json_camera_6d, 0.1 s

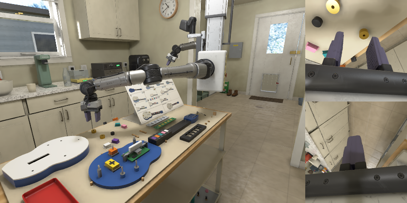R 161 -395 1763, -46 77 44, 79 58 -20, 0. L -322 93 908, 3 96 27, -99 -2 17, 43. Base. Camera 436, -3 -96 -27
{"right": {"position": [0.161, -0.395, 1.763], "rotation": [0.408, -0.256, 0.877, 0.791, 0.578, -0.199], "gripper": 0.000}, "left": {"position": [-0.322, 0.093, 0.908], "rotation": [-0.169, 0.270, -0.948, -0.985, -0.017, 0.171], "gripper": 0.043}, "base": [0.000, 0.000, 0.000]}

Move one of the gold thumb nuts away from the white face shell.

{"right": {"position": [0.163, -0.393, 1.761], "rotation": [0.408, -0.256, 0.876, 0.792, 0.576, -0.200], "gripper": 0.000}, "left": {"position": [-0.320, 0.094, 0.906], "rotation": [-0.168, 0.269, -0.948, -0.985, -0.016, 0.170], "gripper": 0.043}, "base": [0.022, -0.006, -0.016]}
